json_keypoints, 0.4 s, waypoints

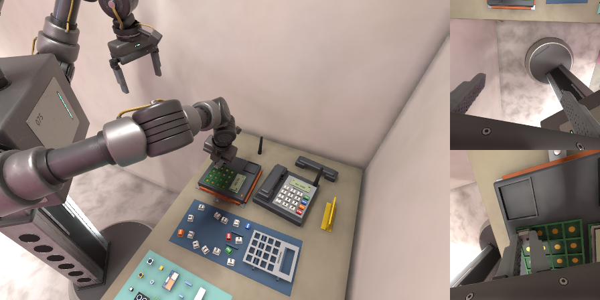R 575 -1 58, -11 19 -98, 78 -59 -20, 13. L 376 71 394, 0 0 -100, -76 -65 0, 110. Base. Camera 495 -614 754, 12 69 -71, 98 -19 -1
{"right": {"points": [588.3, -24.5, 175.1, 562.6, 8.7, 61.5, 588.4, -11.1, 54.7]}, "left": {"points": [375.7, 70.4, 514.3, 326.3, 28.3, 394.3, 424.9, 113.1, 394.4]}, "base": [0.0, 0.0, 0.000]}

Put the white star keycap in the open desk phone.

{"right": {"points": [588.5, -25.6, 174.0, 560.4, 9.4, 61.0, 590.8, -13.9, 53.0]}, "left": {"points": [375.6, 70.0, 514.4, 326.2, 27.9, 394.3, 424.8, 112.7, 394.4]}}
